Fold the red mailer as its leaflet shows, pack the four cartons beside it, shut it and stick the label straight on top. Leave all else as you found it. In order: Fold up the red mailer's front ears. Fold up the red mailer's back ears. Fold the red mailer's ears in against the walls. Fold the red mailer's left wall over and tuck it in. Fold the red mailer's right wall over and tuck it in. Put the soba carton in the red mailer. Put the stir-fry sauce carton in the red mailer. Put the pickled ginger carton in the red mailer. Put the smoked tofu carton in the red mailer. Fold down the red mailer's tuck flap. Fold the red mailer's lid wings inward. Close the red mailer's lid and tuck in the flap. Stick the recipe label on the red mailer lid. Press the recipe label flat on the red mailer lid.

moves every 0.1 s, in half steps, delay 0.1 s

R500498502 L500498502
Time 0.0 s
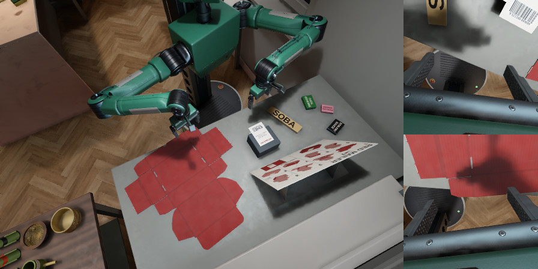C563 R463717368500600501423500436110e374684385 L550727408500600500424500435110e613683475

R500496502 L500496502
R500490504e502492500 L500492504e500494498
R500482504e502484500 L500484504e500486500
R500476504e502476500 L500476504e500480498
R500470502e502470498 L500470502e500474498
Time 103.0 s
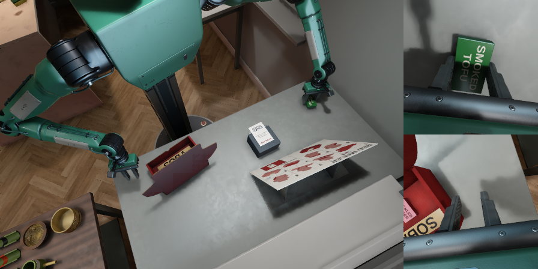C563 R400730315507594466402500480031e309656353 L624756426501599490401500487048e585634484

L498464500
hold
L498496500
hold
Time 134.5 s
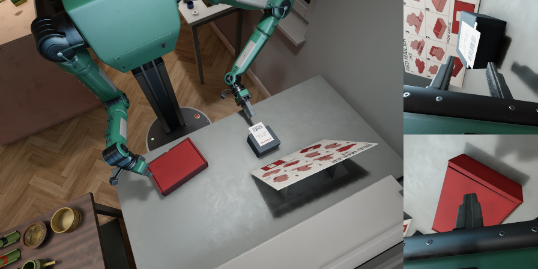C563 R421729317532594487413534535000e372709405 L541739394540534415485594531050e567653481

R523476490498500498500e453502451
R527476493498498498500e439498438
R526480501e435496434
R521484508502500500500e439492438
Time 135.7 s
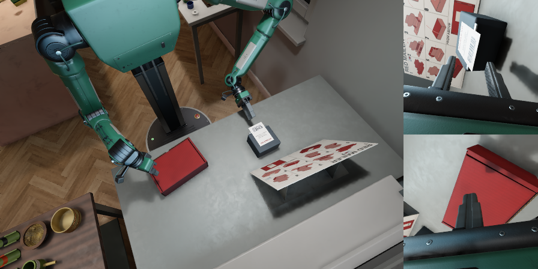C563 R429724317532594487413534535000e352707386 L542741389540534415485594531036e566655479

L514516460e499516468
L512508465500500500500
L511502473
L505500485
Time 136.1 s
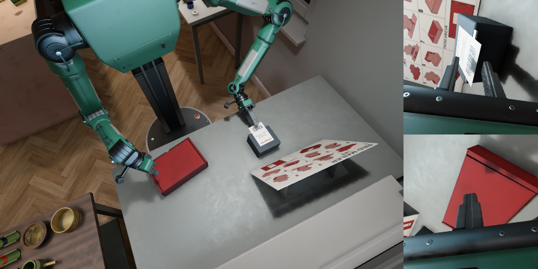C563 R429724317532594487413534535000e352707386 L546744381541534415485594531036e566657473

hold
L498498500
L498498500500500500464
hold
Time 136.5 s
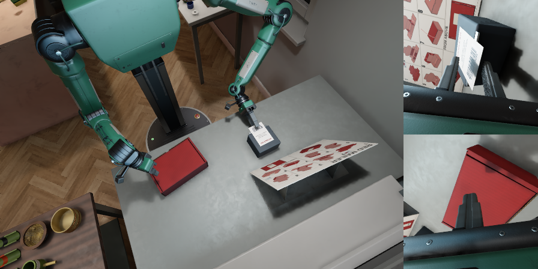C563 R429724317532594487413534535000e352707386 L546744381541534415485594531024e566657473

hold
hold
hold
hold
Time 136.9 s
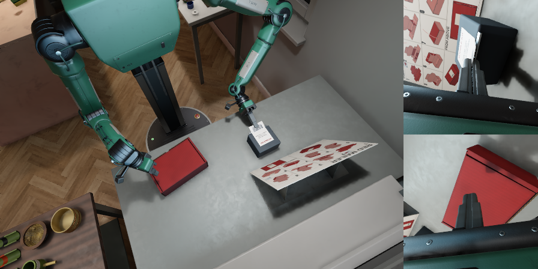C563 R429724317532594487413534535000e352707386 L546744380541533415486594530000e566657473

hold
hold
L497488506
L493468511
L490440517
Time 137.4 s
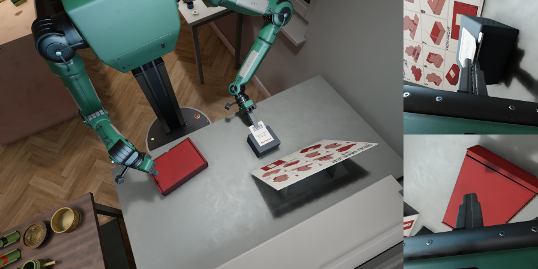C563 R429724317532594487413534535000e352707386 L546741381541534415485594531000e567655475

L483422514
L456428499e508480503
L427446479500498498500e498516476
L402466462500496500500e483552453
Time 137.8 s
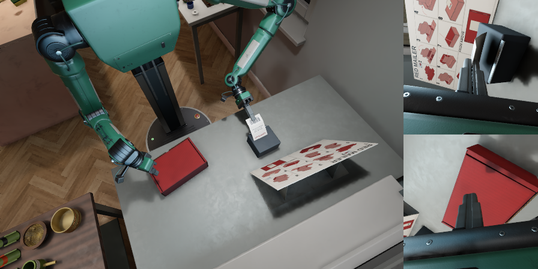C563 R429723317532594487413534535000e352708386 L537727381541534416485594531000e568652476

L387476453500494500500e469576437
L380480452e458586426
L383482454498496500500e450584423
L382484452498496500500e437586420
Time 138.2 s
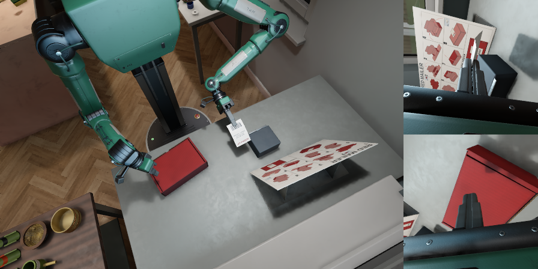C563 R429724317532594487413534535000e352708386 L512722370544534417484594530000e560669461

L382488452500496500500e427584419
L380494452500496500500e415580418
L381498454500496500500e407572419
L383502454500496500500e400564424
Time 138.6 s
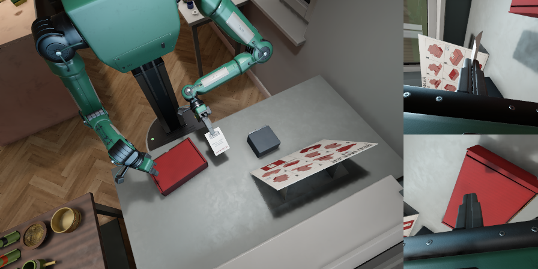C563 R429724317532594487413534535000e352707386 L486721359547534419483594530000e542686443

L383506454500496500500e392558429
L383510454500496500500e386550431
L383512454500496500500e385538438
L383514454500496500500e381530442
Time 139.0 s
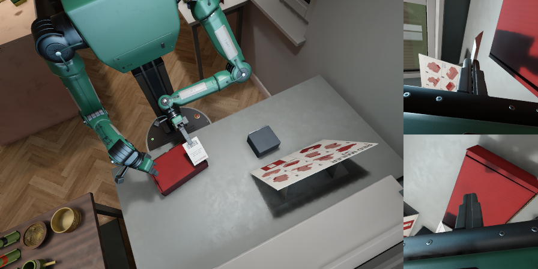C563 R428724317532594487413534535000e352707386 L460723349550534421482594529000e517698428

L387514455500496500500e384520448
L404512462e401512458
L427508471500498502500e425504472
L463504488
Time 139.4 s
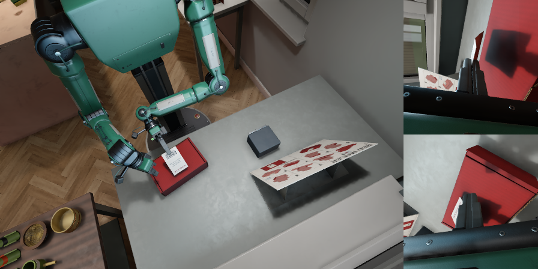C563 R428724317532594487413534535000e352707386 L439726340553534422482594529000e495701419

L490500499
hold
hold
hold
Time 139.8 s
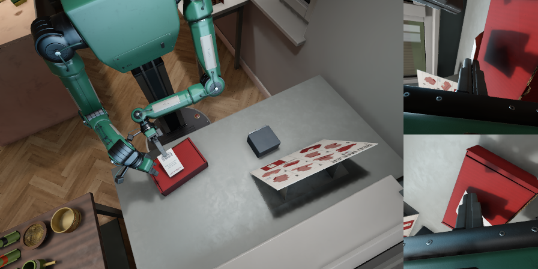C563 R429724317532594487413534535000e352707386 L437727339552535422481594529000e493701419

hold
L502498504
L504498504
hold
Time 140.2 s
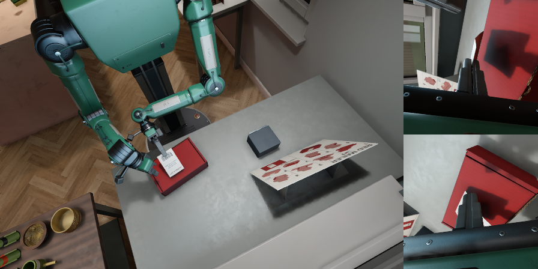C563 R428724317532594487413534535000e352707386 L437727339552535422481594529000e493701419

hold
hold
R525508509 L500512500500498500500
R554520517500498500500 L500528498500496500500
R576530520 L498538502500496500500
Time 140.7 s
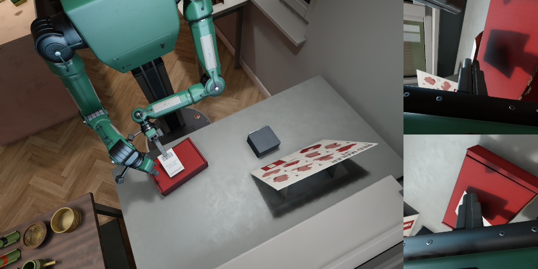C563 R432725318532594488413534535000e356708386 L437729339553535423481594529000e492701419

R583538522500498500500 L495542509
R565548521 L493538511
R538556516 L493532511
R515552510 L495526509
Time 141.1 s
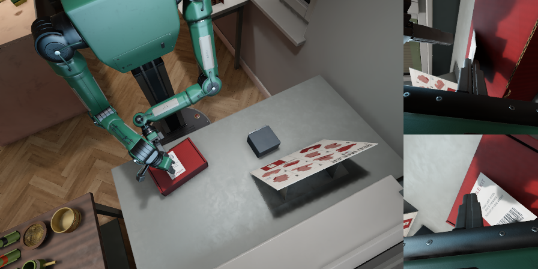C563 R447735322532594488412534534000e364709388 L437737340554534423480594528000e489702421

R505542508 L497520506
R500528504 L498510504
R500518502
R500508502
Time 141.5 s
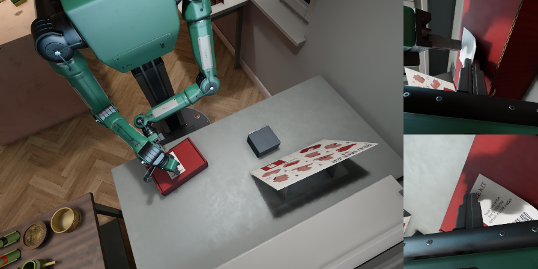C563 R448744323532594488412534534000e363709390 L436741341554534423480594528000e488703422

hold
hold
L500498502500498500512
hold
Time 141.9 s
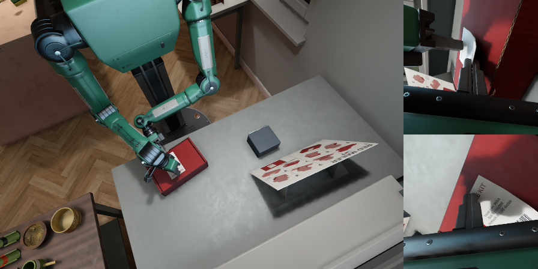C563 R448744323532594488412534534000e363709390 L436741341554535423480594528000e487703422

hold
hold
L495498509502504502500
L488494519506510503500e518500502
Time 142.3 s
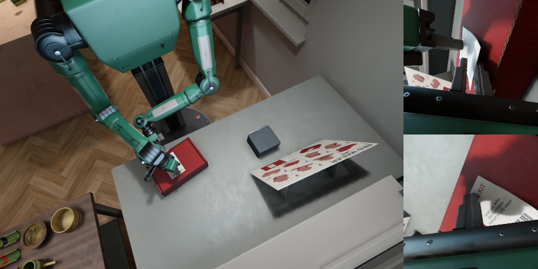C563 R448744323532594488412534533000e363709390 L436741341554535424480594529012e488703422

L479492532511516505500
L472492543513522507500
L467498550515526509500
L467510550515526509500
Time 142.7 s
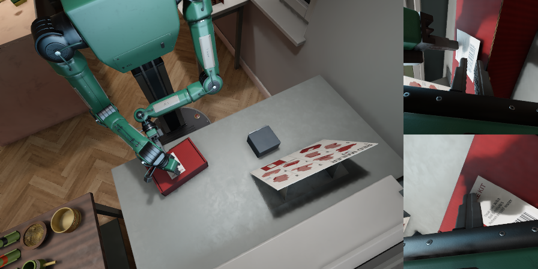C563 R448744323532594488412534533000e363709390 L430740348542544420481590539012e494704426

L476528537515524507500
L490548517515522507500e528496503
L502550500513516505500e525492493
L505532491508510503500
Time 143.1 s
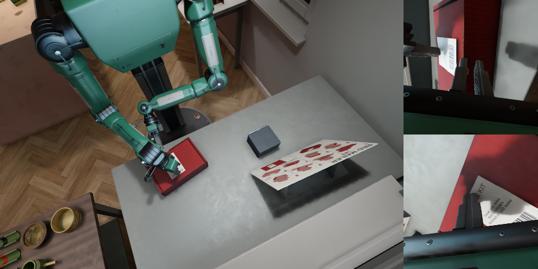C563 R448744323532594488412534533000e363709390 L426748354525555420484584552012e499703427

R495504509 L505514493504506502500
R486506522
R474506539
R462508556
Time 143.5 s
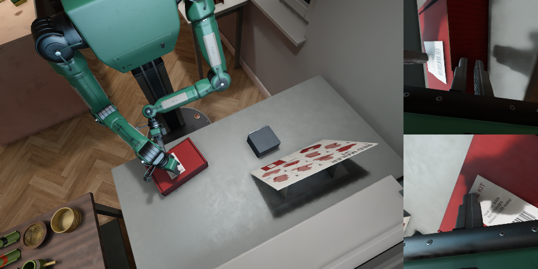C563 R447744325533594487412535533000e360709394 L427751353522557421485582555012e501702427

R458508563
R458508563e454494543
R464508556
R469508545
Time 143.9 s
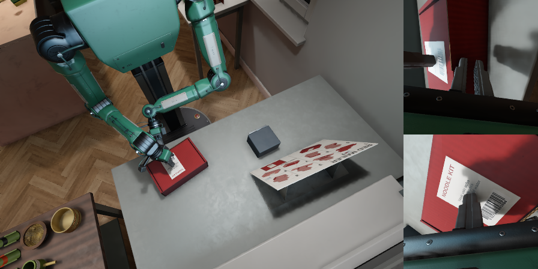C563 R439744336533593486413536533000e351708404 L427751353522557421485582555012e501703427

R477508535
R486506522 L500500502
hold
hold
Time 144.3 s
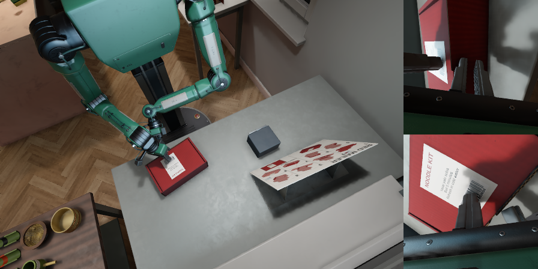C563 R436744341533594487412535533000e348707407 L427751353522557421485582555012e501703427

hold
R497482506 L490484519
R495458507 L486466538502500500500
R485438495 L509446549504504502500
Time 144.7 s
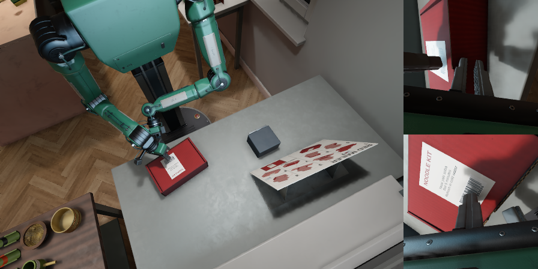C563 R435740342532594488412534533000e348707406 L425748357522558421485582556012e501703429

R470432487 L538434554506506501540e564488519
R456436478 L556428555508508501540
R441442472500498500540 L558430552508508501540
R434446469500500500540 L549440543506508501540
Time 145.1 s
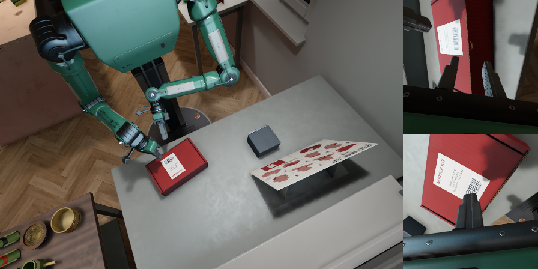C563 R426726337532594488412534533000e344706402 L435733368516563424487578561056e516700434

R434448469500500500540 L538454536504506500524
R445456474500500500540 L520474520502502500500
R458466480500500500540e473492477 L507492507
R477482490
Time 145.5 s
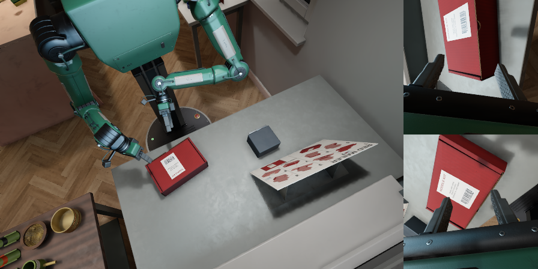C563 R414717331533594488412535533080e337704397 L440726373514564425489576563080e522698437

hold
R500498502
hold
hold
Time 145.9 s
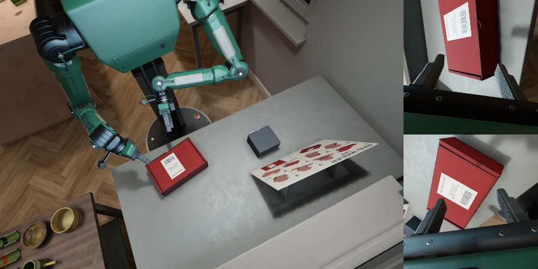C563 R413716330532594488412534533080e336704396 L441726373514564425489577563080e522698437

hold
hold
R502498502
hold
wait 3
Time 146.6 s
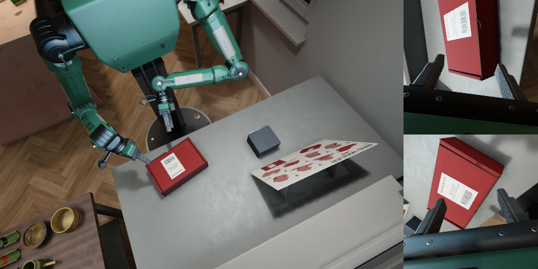C563 R413716330532594488412534533080e337704396 L441726373514564425489577563080e522698437

hold
hold
hold
hold
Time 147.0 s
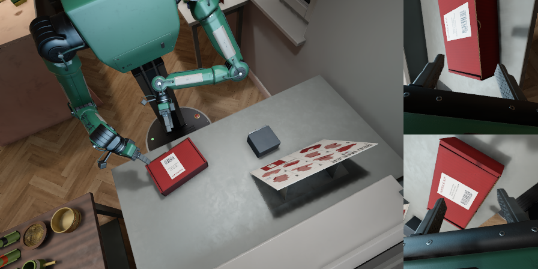C563 R413716330532594488412534533080e337704396 L441726373514564425489577563080e522698437

hold
hold
hold
hold
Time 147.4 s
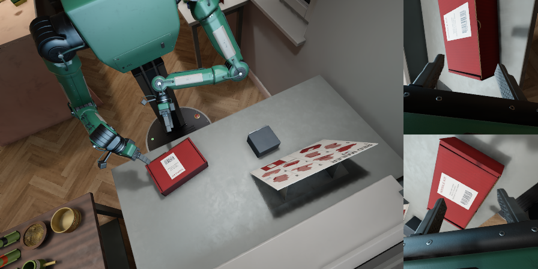C563 R413716330532594488412534533080e337704396 L441726373514564425489577563080e522698437

done
